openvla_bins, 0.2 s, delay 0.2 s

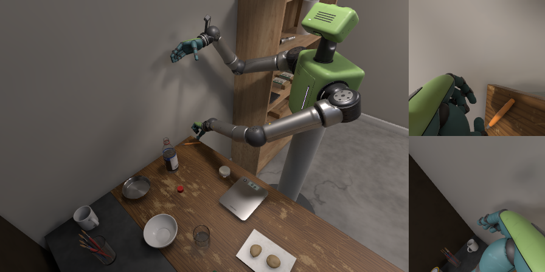R -93 -369 1031, -16 88 -45, -98 -11 13, 96, tips 15 -12 123, 21 106 124, 4 106 125, -13 107 122, -28 104 102. L -54 1 1415, -52 67 53, 13 67 -73, 14, tips 17 -27 106, 17 -67 107, 6 -43 75, -10 -40 66, -21 -39 60. Camera 1012, -5 -74 -67

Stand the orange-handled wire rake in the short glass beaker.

128 128 128 128 128 128 255 128 128 128 128 128 128 128 128 128 128 128 128 128 128 128 128 132 131 128 128 128 36 128 128 128 128 128 128 128 128 128 128 128 128 128 128 128
